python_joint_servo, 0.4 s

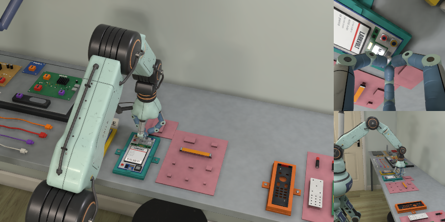R joints -16 41 90 -3 43 1, 519 157 885, 0 0 -100, 95 30 0, 9, tips 0 -13 132, 11 6 132, -11 6 133. Torso joints 290. Base. Camera -501 -532 1989, 66 40 -63, 54 -84 4
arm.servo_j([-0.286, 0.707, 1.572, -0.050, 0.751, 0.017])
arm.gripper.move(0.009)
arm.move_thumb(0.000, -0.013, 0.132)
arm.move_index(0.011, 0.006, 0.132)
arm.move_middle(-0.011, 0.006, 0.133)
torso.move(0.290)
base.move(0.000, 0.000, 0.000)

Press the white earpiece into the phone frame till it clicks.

arm.servo_j([-0.287, 0.710, 1.575, -0.052, 0.743, 0.016])
arm.gripper.move(0.000)
arm.move_thumb(0.000, -0.004, 0.126)
arm.move_index(-0.003, -0.002, 0.121)
arm.move_middle(0.003, -0.002, 0.122)
